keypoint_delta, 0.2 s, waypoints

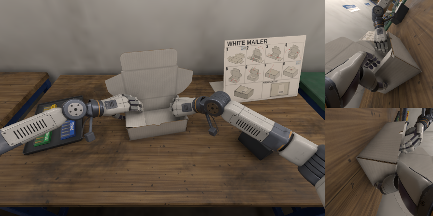R 76 519 507, -6 69 73, -99 6 -15, 4, tips 12 35 124, 21 54 124, 4 54 125, -12 54 122, -27 53 109. L -129 482 450, 32 83 47, -88 44 -18, 62, tips 16 -9 125, 21 -88 126, 4 -84 125, -13 -83 122, -27 -84 109. Base. Head 0 45. Camera 548, 0 71 71, 100 0 0

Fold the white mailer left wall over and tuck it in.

R501505499494499502502498503t503533485i499487493m501490495r500494497l500499500 L508504498496490512468514506t499495500i500506500m500503500r500503500l500503500 B500500500
